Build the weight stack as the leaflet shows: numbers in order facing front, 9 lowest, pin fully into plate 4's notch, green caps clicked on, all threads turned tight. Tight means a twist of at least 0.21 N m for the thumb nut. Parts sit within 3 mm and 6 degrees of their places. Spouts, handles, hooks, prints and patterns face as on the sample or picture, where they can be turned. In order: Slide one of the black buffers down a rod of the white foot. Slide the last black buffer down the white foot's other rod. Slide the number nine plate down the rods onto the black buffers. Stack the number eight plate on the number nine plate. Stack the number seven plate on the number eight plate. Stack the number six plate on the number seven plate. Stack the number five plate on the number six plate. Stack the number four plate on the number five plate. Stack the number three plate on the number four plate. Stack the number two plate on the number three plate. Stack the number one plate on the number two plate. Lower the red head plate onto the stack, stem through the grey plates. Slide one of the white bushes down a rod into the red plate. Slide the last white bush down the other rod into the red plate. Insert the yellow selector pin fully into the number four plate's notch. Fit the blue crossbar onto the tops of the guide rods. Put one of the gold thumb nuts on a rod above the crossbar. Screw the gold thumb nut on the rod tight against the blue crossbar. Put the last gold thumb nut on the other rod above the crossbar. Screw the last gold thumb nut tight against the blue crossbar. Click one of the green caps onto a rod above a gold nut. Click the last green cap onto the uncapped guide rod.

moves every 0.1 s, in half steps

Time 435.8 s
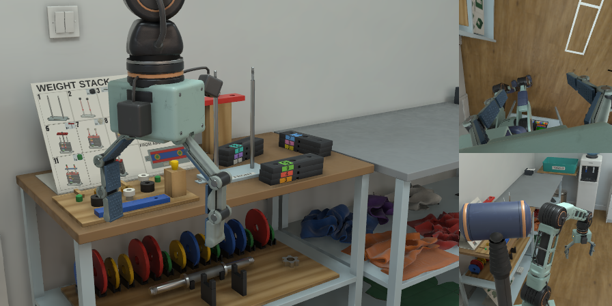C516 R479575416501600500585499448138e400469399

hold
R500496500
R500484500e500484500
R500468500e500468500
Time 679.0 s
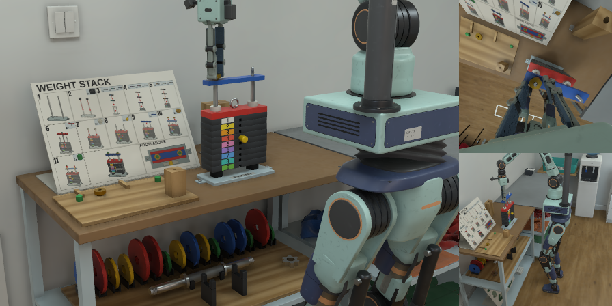C516 R492557637499600500526500596038e564444607

R500500500500396500500
R501500501500398500500
R500500500500398500500
R500500500500396500500
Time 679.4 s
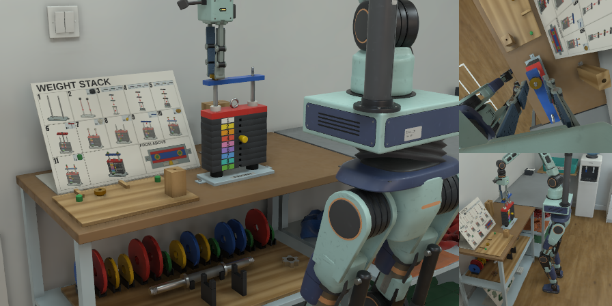C516 R492557637499600500450500587038e567446612

R500502500500396500500
R500502500500396500500e517518536
R500500500500398500500
R499500501500398500500
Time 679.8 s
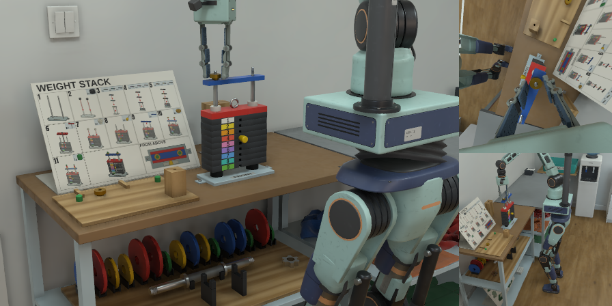C516 R492557637500600500403500526038e570449619

R497500500500396500500
R500500500500398500500
R501500501500396500500
R501502499500396500500
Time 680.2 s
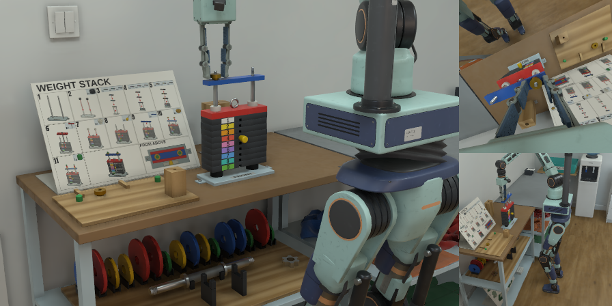C516 R492557637500600500413500450038e573454627

R499502499500396500500e517534544
R500500500500404500500
R500500500500440500500
R500500500500480500500
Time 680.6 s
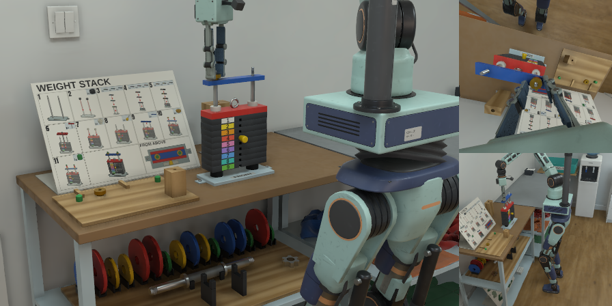C516 R492557637500600501453501412038e576460635

hold
hold
R500500500500516500462
R500500500500536500500
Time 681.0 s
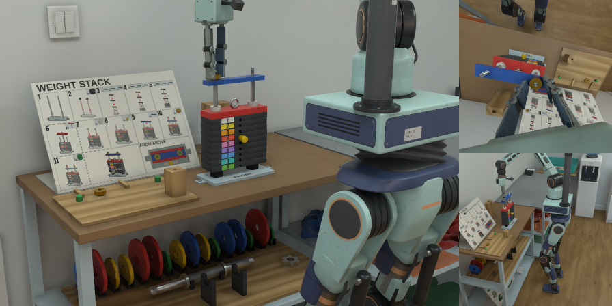C516 R492557637500600501446501416036e576460634

R500500500500564500500
R500500500500586500500
R500500500500598500500
R501500501500598500500
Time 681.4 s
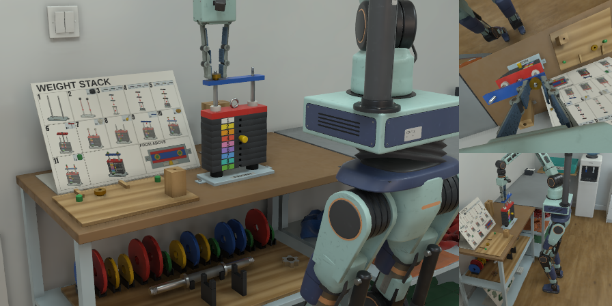C516 R492557637500600500406500465029e573454628

R501500501500600500500
R501500501500600500500e486480467
R501500501501600499500
R501500501501600499500
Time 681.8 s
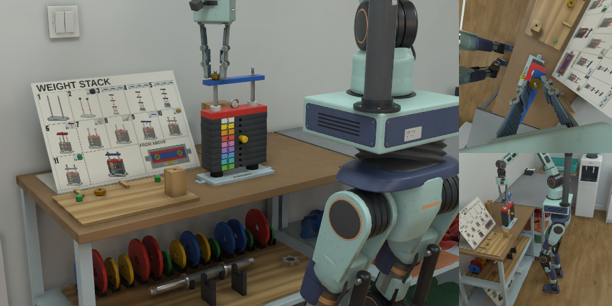C516 R492557637499600500408499539029e570449620

R501500501501598499500
R501500501499598499500
R503500500499598499500
R503500500500598497500
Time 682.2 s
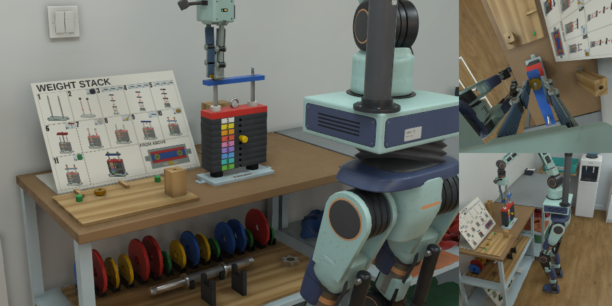C516 R492557637499600500459500591029e567446613

R503500500500600497500e488492481
R503500500499600499500
R503500500500600500500
R501500499499598499500
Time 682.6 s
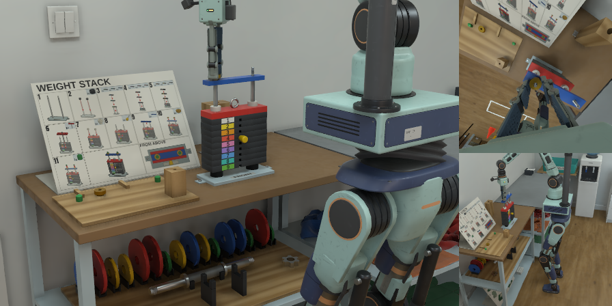C516 R492557637499600500533500594029e564444608

R501500499499600499500
R501500499499600499500
R501500499500600500500
R501500499500602500500
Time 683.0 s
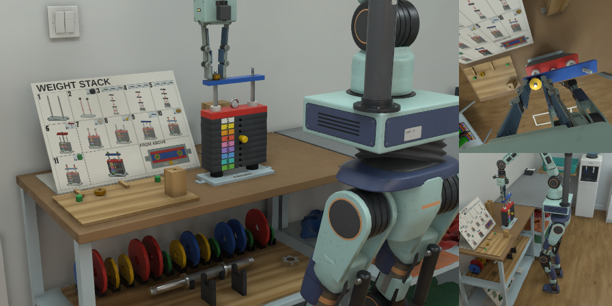C516 R492557637499600501589501546029e562443604

R501500499499600499500
R501500499499596499500
R501500499500578500500
R500500497500562500500
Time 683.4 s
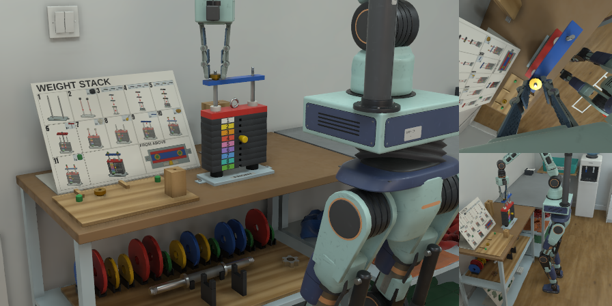C516 R492557637499600501598501482029e560443600

R499500499500554500500
R499500499500552500500e500500500
R499500499500552500500
R499500499500552500500
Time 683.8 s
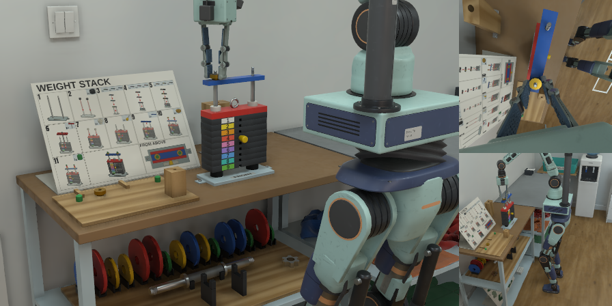C516 R492557637499600501584501445029e559443600

R500500500500552500500
R501500501500548500500
R500500500500530500500
hold
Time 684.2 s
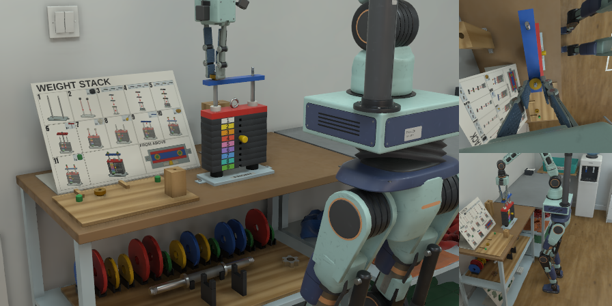C516 R492557637499600501565501424027e558442598

hold
R500498500500516500500
R500498500500532500500
R500498500500538500500
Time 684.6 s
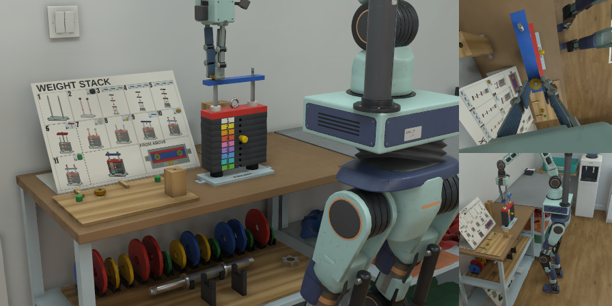C516 R492557637500600501554501416027e558442598

R500500500500536500500
R500500500500524500500
R500500500500512500500
hold
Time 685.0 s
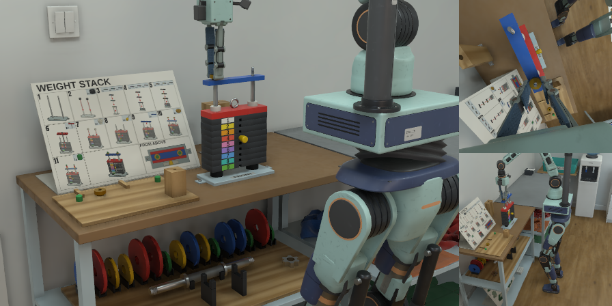C516 R492557637500600501543501410027e558442598

hold
R500500500500504500521
hold
hold
hold
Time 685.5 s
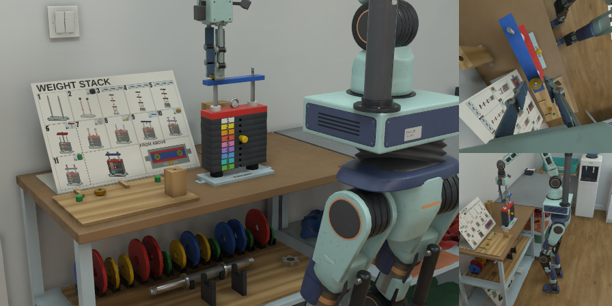C516 R492557637500600501541501409049e558442597

hold
hold
R499486499500498500500
R493460498499496501500
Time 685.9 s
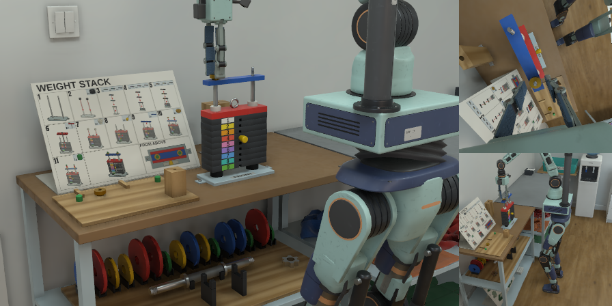C516 R491555637500600501542501409049e558442597

R471460489499490501500
R434486474496482501500
R408520463496478501500
R405544463496478501500
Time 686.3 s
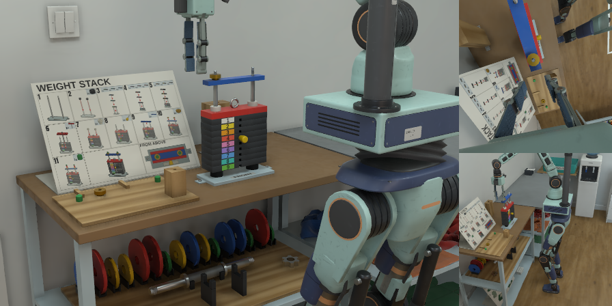C516 R477554631499600498554499416049e552445599

R415560462496480501500
R421568462496482501500
R424572462499482501500
R426576462499484501500e433556519
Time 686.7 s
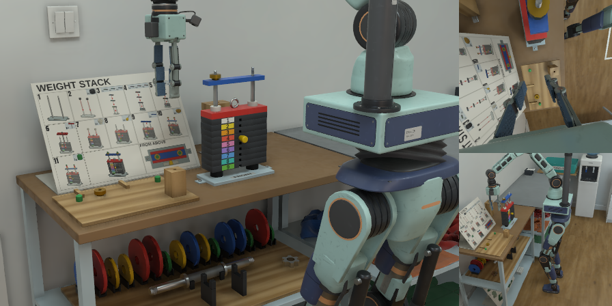C516 R459569622500600496565497424049e536455605

R429576462499484501500e434560515
R429574462501484501500e433562505
R429574459501484501500
R431574458501486501500
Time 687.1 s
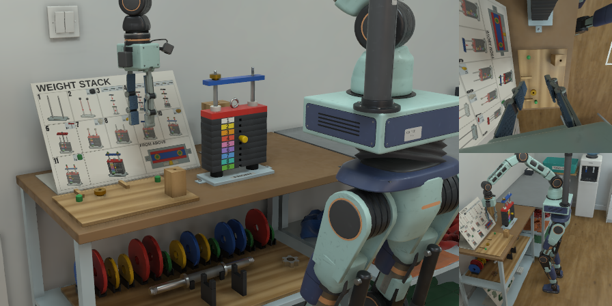C516 R444585614501600495573496432049e521470606

R431574461503486503500
R431574458503484503500
R429576456504484502500
R431574458506486503500
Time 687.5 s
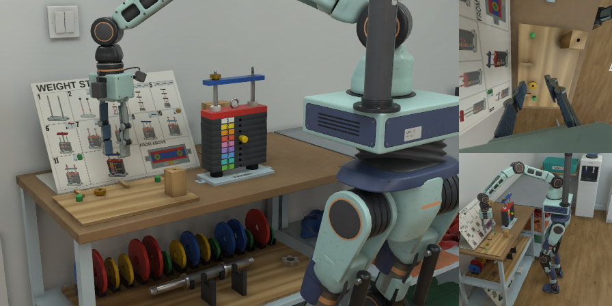C516 R429602604502600498581497441049e507488601

R442566464507486504500
R457550474504490504500
R472530485501494504500
R486514494
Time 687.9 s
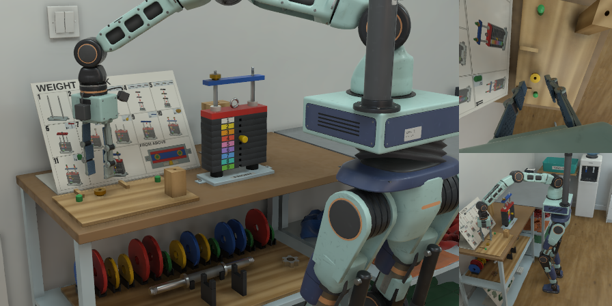C516 R420611599500600500585500447049e500502595

R494506497
R497500500501500501500
R500500500
hold
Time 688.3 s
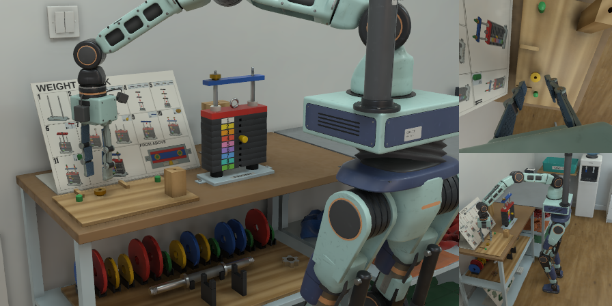C516 R420612599499600501585501447049e499503595

hold
hold
R500524500
R500546500
R501552501
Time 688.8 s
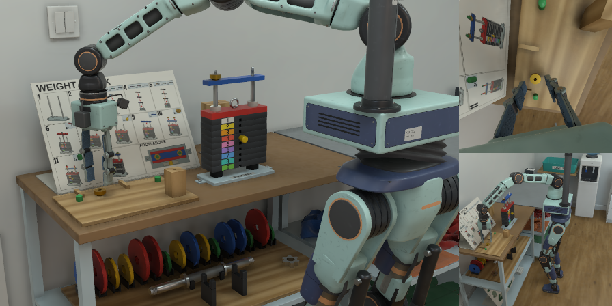C516 R420617599499600501585501447049e498506595

R501538501
R500522500
hold
hold
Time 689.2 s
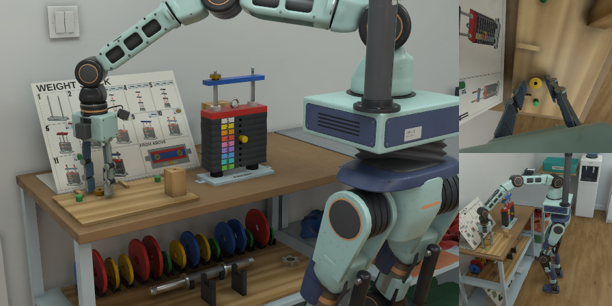C516 R420622599499600501585501447049e498510595

hold
R500500500500500500460
R500500500500500500460
R500500500500500500460
R500500500500500500461
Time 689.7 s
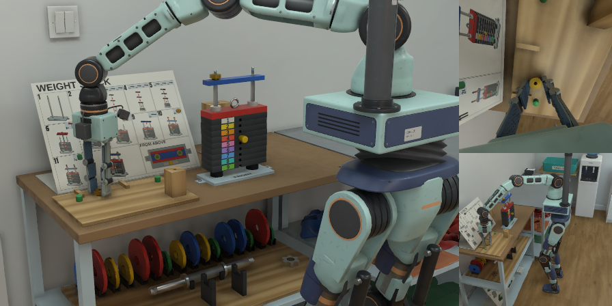C516 R420622599499600501585501447028e498510595

hold
hold
R504488504500496500500
R514466512500492500500
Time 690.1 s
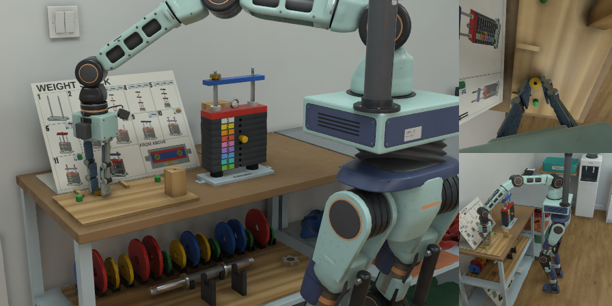C516 R420622599499600501585501448027e498509595

R527446526500486500500e522440529
R542434543501478499500e534426539
R552430553501472499500
R557430556500470497500
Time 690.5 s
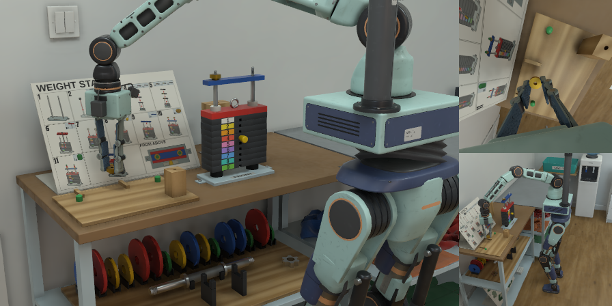C516 R429608608499600502592502462027e505493602

R557432556500472497500
R559434557502472496500
R559436554500472497500
R560436553501472499500
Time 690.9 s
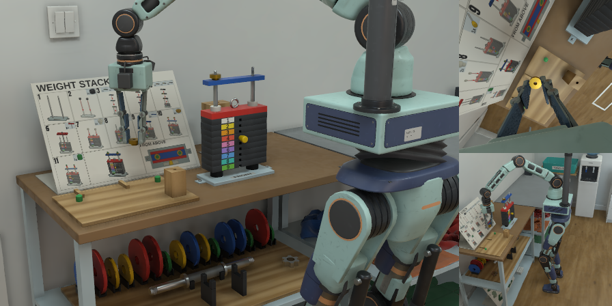C516 R441594620499600503598501482027e517478610

R565436555501472499500
R565438552499472499500e564450531
R565440552497472497500e567456531
R566440553499470499500e567458522
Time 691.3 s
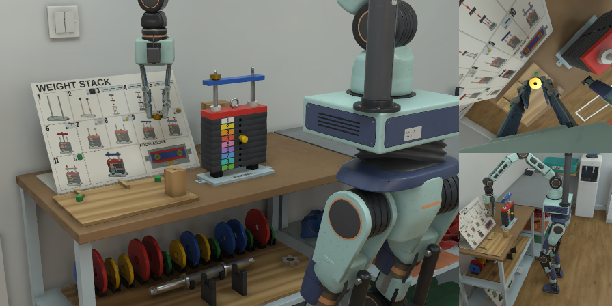C516 R456580632499600503600501504027e531465616

R569440551499470499500e569458515
R572442548499472499500e568460511
R573444547499470499500e568462508
R576446544499468499500
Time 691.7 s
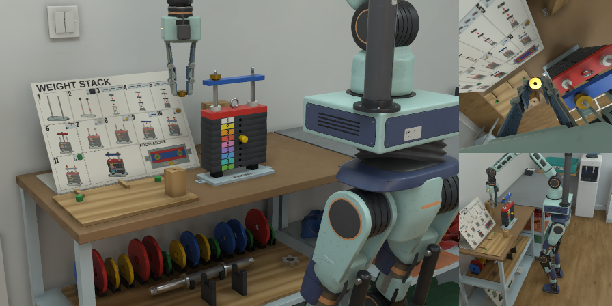C516 R472567643499600502596501527027e547456618

R579448541497468497500
R582448538497468497500
R585450536499468499500
R587454531499466499500
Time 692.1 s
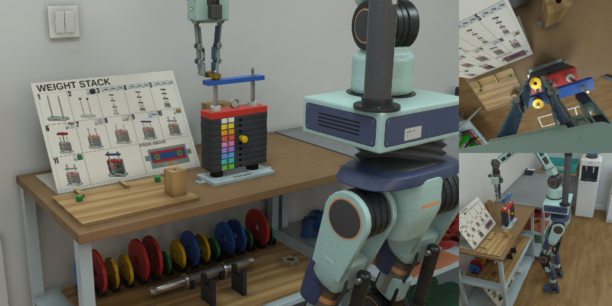C516 R490555651499600500587501549027e562448615

R590458526499466499500
R594462519500466500500
R584470512501470499500
R562482505501478499500
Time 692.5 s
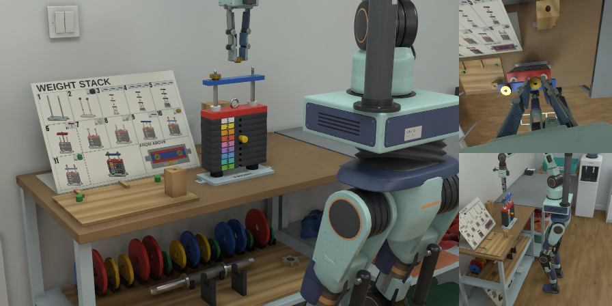C516 R509547655498600501572501569027e574442606

R537492501499486499500
R517496501499492499500
R508498500
hold
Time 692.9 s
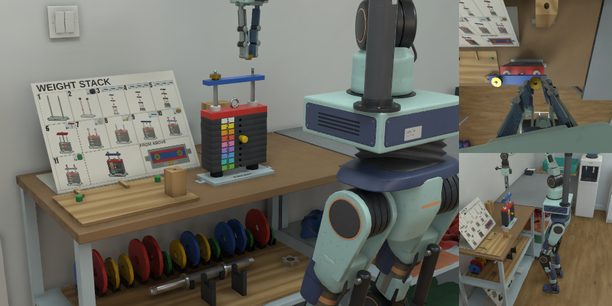C516 R515546656499600500567500574027e577440603

hold
hold
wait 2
R509506492
R519516485
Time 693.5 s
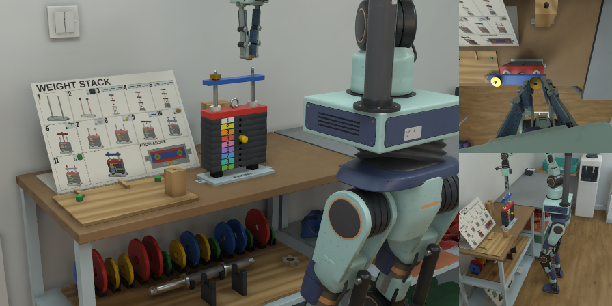C516 R515547655499600500567500574027e577440602

R516520488
R506522495
R501520499
R500516500
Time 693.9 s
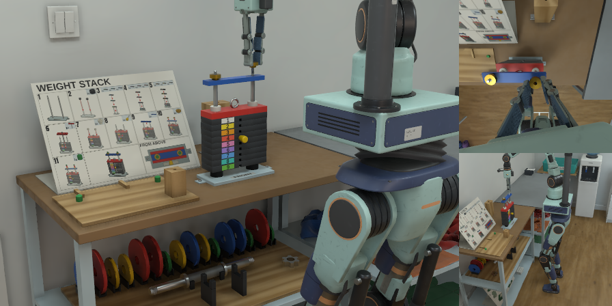C516 R518551653499600500567500574027e577440602

R500510500
hold
hold
hold
R500506500
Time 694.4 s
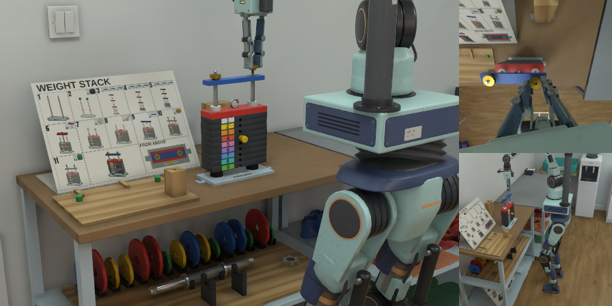C516 R518553653499600500567500574027e577440603

R500514500e504506513
R500518500
R501514501
hold
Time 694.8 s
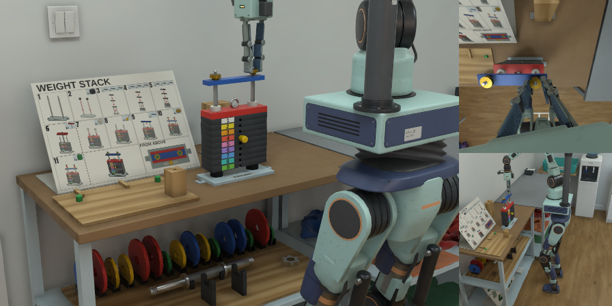C516 R517555653499600500567500574027e577441605

hold
R501504501500516500500
R501504501500536500500
R501504501500566500500
